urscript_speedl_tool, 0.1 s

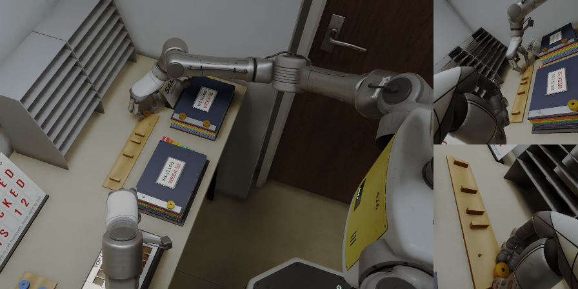R -143 1108 883, 0 100 0, -89 0 -46, 19, tips 16 33 134, 25 69 134, 7 67 133, -11 43 67. L -135 968 459, -5 96 26, 20 27 -94, 0, tips 25 -68 94, 24 -58 110, 6 -43 69, -11 -41 63. Base. Camera 1128, 6 82 57, 100 -8 0

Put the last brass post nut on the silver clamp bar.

speedl(in_tool([0.000, 0.000, 0.000, 0.00, 0.00, 0.00]), a=5) # right
rq_move(246) # right
set_thumb([0.000, 0.000, 0.000]) # right
set_index([0.000, 0.000, 0.000]) # right
set_middle([0.000, 0.000, 0.000]) # right
set_ring([0.000, 0.005, -0.017]) # right
speedl(in_tool([0.000, 0.000, 0.000, 0.00, 0.00, 0.00]), a=5) # left
rq_move(255) # left
set_thumb([-0.005, 0.022, 0.006]) # left
set_index([0.000, 0.000, 0.000]) # left
set_middle([0.000, 0.000, 0.000]) # left
set_ring([0.000, 0.000, 0.000]) # left
set_base([0.000, 0.000, 0.00])
